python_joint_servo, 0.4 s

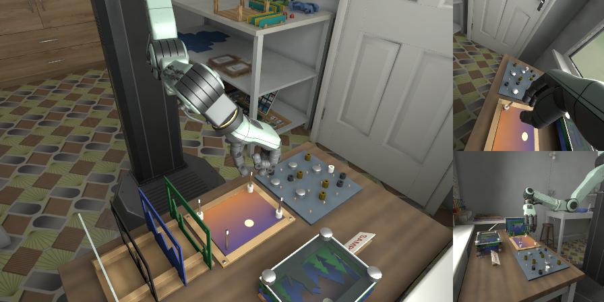R joints 15 31 78 38 -103 -77, 653 -32 837, 0 -1 -100, 30 95 -1, 20, tips 19 36 149, 31 75 150, 8 76 150, -13 49 79. Torso joints 614. Base. Camera 1060 -389 1304, -65 45 -61, 57 82 1
arm.servo_j([0.269, 0.533, 1.353, 0.658, -1.801, -1.349])
arm.gripper.move(0.020)
arm.move_thumb(0.019, 0.036, 0.149)
arm.move_index(0.031, 0.075, 0.150)
arm.move_middle(0.008, 0.076, 0.150)
arm.move_ring(-0.013, 0.049, 0.079)
torso.move(0.614)
base.move(0.000, 0.000, 0.000)

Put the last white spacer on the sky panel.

arm.servo_j([0.102, 0.560, 1.262, 0.655, -1.720, -1.346])
arm.move_thumb(0.019, 0.037, 0.149)
arm.move_middle(0.008, 0.077, 0.150)
base.move(0.000, 0.000, -0.001)
